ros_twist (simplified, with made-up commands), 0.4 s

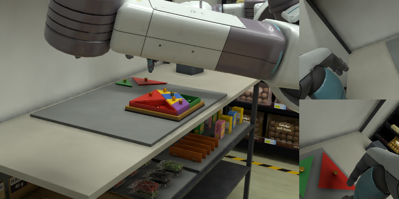R 585 -838 110, 1 0 -100, -2 -100 0, 13, tips 21 34 153, 23 81 155, 9 54 93. L 597 -63 325, 0 0 -100, -100 0 0, 119, tips 22 14 152, 30 -130 154, 6 -130 154. Camera 280 1070 549, 15 -94 -30, -99 -17 2

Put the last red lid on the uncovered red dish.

right_twist: {linear: {x: 0.069, y: -0.135, z: -0.073}, angular: {x: 0.02, y: 0.02, z: -0.65}}
right_gripper: {position: 0.013}
right_thumb: {thumb_x: 0.000, thumb_y: 0.000, thumb_z: 0.000}
right_index: {index_x: 0.000, index_y: 0.000, index_z: 0.000}
right_middle: {middle_x: 0.000, middle_y: 0.000, middle_z: 0.000}
left_twist: {linear: {x: 0.000, y: 0.000, z: 0.000}, angular: {x: 0.00, y: 0.00, z: 0.00}}
left_gripper: {position: 0.119}
left_thumb: {thumb_x: 0.000, thumb_y: 0.000, thumb_z: 0.000}
left_index: {index_x: 0.000, index_y: 0.000, index_z: 0.000}
left_middle: {middle_x: 0.000, middle_y: 0.000, middle_z: 0.000}
